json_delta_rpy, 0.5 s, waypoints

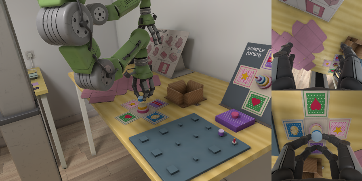R 370 -6 70, 0 0 -100, -14 99 0, 24, tips 18 -19 146, 18 21 146, -18 4 146, -18 -6 146. L 575 272 249, 0 0 -100, 31 -95 0, 126, tips 18 74 147, 18 -74 147, -18 -74 147, -18 74 147. Base. Camera -49 -779 476, 40 83 -39, 87 -48 -10

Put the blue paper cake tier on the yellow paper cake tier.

{"right": {"position": {"x": 0.7, "y": -1.9, "z": -13.9}, "grip": 0.07, "thumb": {"thumb_x": 0.0, "thumb_y": 13.7, "thumb_z": -5.0}, "index": {"index_x": 0.0, "index_y": -18.9, "index_z": -7.0}, "middle": {"middle_x": 0.0, "middle_y": -19.8, "middle_z": -10.8}, "ring": {"ring_x": 0.0, "ring_y": 17.9, "ring_z": -9.7}}, "left": {"position": {"x": 0.0, "y": -0.2, "z": 0.1}}}
